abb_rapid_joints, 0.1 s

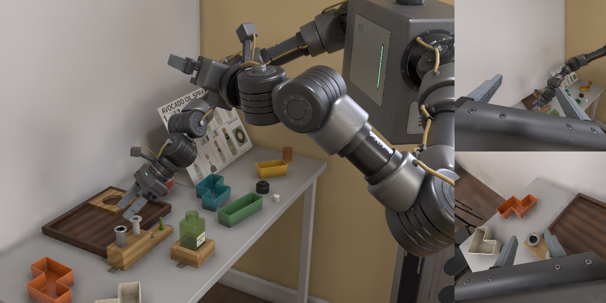R joints 63 17 -93 69 -20 -38 -82, 718 -84 915, 70 19 -69, 26 -97 0, 53. L joints 51 59 -18 111 -48 27 -123, 539 248 1374, 35 -93 -7, -86 -29 -41, 110. Torso joints 874. Camera 624 1218 1646, -12 -91 -40, -99 13 1
T_ROB_R: MoveAbsJ [63.1,17.2,-92.8,69.0,-20.0,-38.2,-81.9], vmax, fine, tool0;
T_ROB_R: g_MoveTo 53.0;
T_ROB_L: MoveAbsJ [50.7,58.8,-18.4,111.3,-47.8,26.5,-122.8], vmax, fine, tool0;
T_ROB_L: g_MoveTo 110.0;
Set_torso [874.1];

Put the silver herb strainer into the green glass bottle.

T_ROB_R: MoveAbsJ [63.2,16.6,-92.8,67.5,-19.8,-37.3,-82.2], vmax, fine, tool0;
